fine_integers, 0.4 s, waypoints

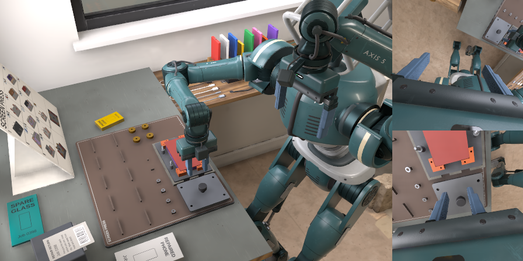R 415 -114 83, 0 0 -100, -98 18 0, 39. L 347 177 436, 0 0 -100, 0 -100 0, 110. Base. Camera 879 600 936, -42 -65 -64, -83 55 -2
41522,-11429,8304,20082,-24099,29,3886,34748,17666,43641,-31414,-22,-10,11000,0,0,0

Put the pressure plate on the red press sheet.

42298,-7406,6949,20103,-24143,18,3886,34761,17694,43598,-31424,-22,-3,11000,51,5,5
